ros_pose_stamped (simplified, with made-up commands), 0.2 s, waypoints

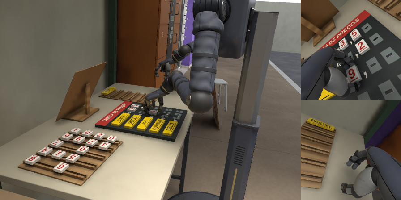R 460 -298 979, 11 21 -97, 99 -9 10, 43, tips 15 18 125, 24 75 126, 6 76 125, -10 40 66, -22 39 59. L 328 84 883, 0 0 -100, -98 -18 0, 33, tips 15 -22 124, 23 -70 125, 6 -70 125, -10 -42 56, -22 -42 51. Base. Camera -164 1169 1344, 41 -86 -32, -89 -44 6
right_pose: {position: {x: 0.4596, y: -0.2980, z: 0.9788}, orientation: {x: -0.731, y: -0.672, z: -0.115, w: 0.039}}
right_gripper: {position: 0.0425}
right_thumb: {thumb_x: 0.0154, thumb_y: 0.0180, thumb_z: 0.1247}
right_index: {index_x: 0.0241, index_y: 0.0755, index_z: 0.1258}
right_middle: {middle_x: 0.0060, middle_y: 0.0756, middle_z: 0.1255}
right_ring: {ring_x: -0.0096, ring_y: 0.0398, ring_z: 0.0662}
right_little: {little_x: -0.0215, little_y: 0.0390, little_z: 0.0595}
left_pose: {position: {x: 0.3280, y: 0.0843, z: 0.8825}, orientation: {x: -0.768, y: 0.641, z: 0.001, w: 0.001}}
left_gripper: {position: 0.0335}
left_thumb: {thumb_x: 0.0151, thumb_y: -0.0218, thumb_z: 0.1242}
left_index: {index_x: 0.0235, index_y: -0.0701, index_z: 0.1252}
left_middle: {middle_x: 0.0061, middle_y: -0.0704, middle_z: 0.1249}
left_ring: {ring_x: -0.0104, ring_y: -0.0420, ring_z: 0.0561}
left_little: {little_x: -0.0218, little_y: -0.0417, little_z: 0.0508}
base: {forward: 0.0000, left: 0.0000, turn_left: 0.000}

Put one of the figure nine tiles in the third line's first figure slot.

right_gripper: {position: 0.0427}
right_thumb: {thumb_x: 0.0153, thumb_y: 0.0180, thumb_z: 0.1246}
right_index: {index_x: 0.0240, index_y: 0.0747, index_z: 0.1258}
right_middle: {middle_x: 0.0060, middle_y: 0.0758, middle_z: 0.1254}
right_ring: {ring_x: -0.0096, ring_y: 0.0399, ring_z: 0.0663}
right_little: {little_x: -0.0214, little_y: 0.0390, little_z: 0.0595}
left_pose: {position: {x: 0.3280, y: 0.0843, z: 0.8820}, orientation: {x: -0.768, y: 0.641, z: 0.001, w: 0.001}}
left_gripper: {position: 0.0185}
left_thumb: {thumb_x: 0.0151, thumb_y: -0.0248, thumb_z: 0.1237}
left_index: {index_x: 0.0235, index_y: -0.0681, index_z: 0.1247}
left_middle: {middle_x: 0.0061, middle_y: -0.0684, middle_z: 0.1244}
left_ring: {ring_x: -0.0106, ring_y: -0.0422, ring_z: 0.0559}
left_little: {little_x: -0.0214, little_y: -0.0417, little_z: 0.0506}
base: {forward: 0.0002, left: 0.0000, turn_left: 0.000}
